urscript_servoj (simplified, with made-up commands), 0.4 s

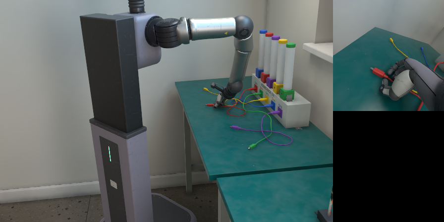R joints 99 43 15 101 -111 26 51, 385 -133 -2, -27 44 -86, 85 53 0, 7, tips 15 25 91, 15 54 91, 6 37 62, -8 34 56. Torso joints 818. Base. Camera -905 -1135 653, 64 67 -38, 70 -71 -5
servoj([1.7305, 0.7525, 0.2644, 1.7655, -1.9429, 0.4454, 0.8822])
rq_move(232)
set_thumb([0.015, 0.025, 0.091])
set_index([0.015, 0.054, 0.091])
set_middle([0.006, 0.037, 0.062])
set_ring([-0.008, 0.034, 0.056])
set_torso([0.818])
set_base([0.000, 0.000, 0.0000])

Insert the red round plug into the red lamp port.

servoj([1.7249, 0.7519, 0.2670, 1.7625, -1.9407, 0.4457, 0.8789])
rq_move(253)
set_thumb([0.014, 0.030, 0.090])
set_index([0.016, 0.048, 0.091])
set_ring([-0.008, 0.034, 0.055])
